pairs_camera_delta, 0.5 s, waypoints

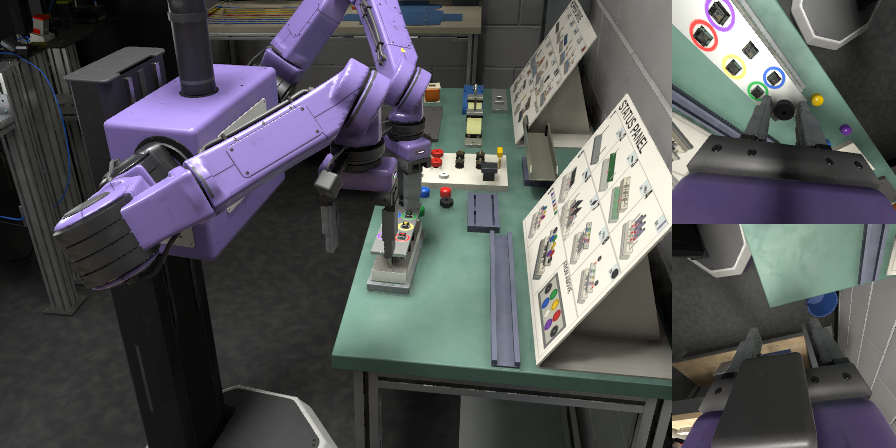R 34 27 951, 5 87 49, 97 8 -24, 70. L 125 -48 1259, 4 87 49, -45 -42 79, 36. Camera 672, -4 -87 -49

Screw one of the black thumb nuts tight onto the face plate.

R: position x=+0 y=+0 z=+0 rotation rx=+0.0 ry=-0.3 rz=-0.5 | L: position x=+0 y=-1 z=+0 rotation rx=-0.4 ry=-3.1 rz=-1.9
